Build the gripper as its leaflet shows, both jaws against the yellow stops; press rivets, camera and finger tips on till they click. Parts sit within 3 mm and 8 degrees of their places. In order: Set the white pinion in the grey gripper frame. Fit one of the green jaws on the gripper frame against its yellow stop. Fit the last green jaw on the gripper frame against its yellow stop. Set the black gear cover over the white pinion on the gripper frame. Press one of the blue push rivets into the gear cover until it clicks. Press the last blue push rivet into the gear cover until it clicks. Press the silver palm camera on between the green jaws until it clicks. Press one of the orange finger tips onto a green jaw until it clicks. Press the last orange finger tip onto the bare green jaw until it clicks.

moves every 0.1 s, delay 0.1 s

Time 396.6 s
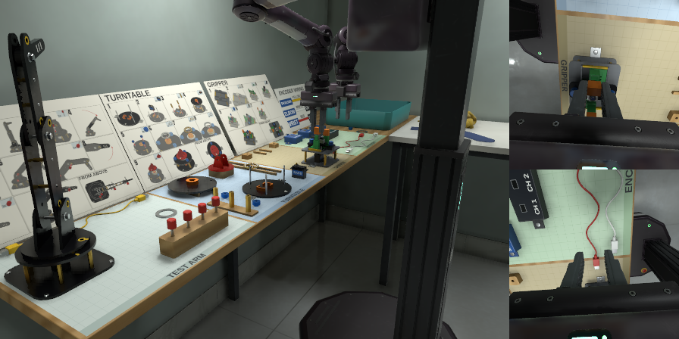C518 R581563623500600500584500445029e643458643 L550564572500600500416500554019e498467528

hold
hold
L501501498
L501502498500499500500
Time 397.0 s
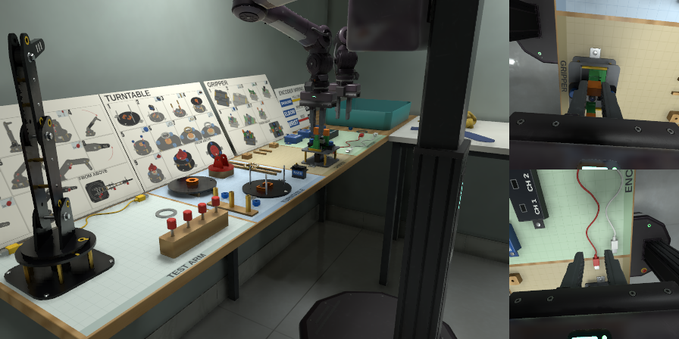C518 R581563623500600500584500445029e643458643 L550565572500600500416500554019e498467528

L501503499
L500503499
L500503498
L500502498
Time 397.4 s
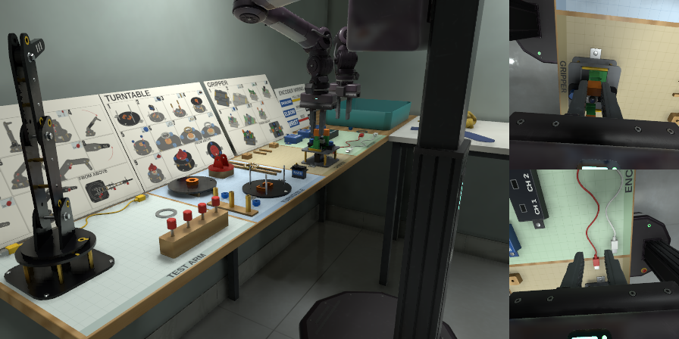C518 R581563623500600500584500445029e643458643 L550566572500600500416500554019e498468528

L501502499
L501502499
hold
hold
L500504499
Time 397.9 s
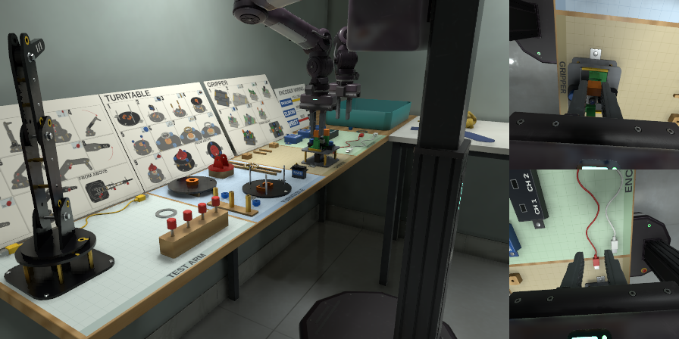C518 R581563623500600500584500445029e643458643 L550567572500600500416500554019e498468528

L500507499
L500508499
L500508499
L500509499
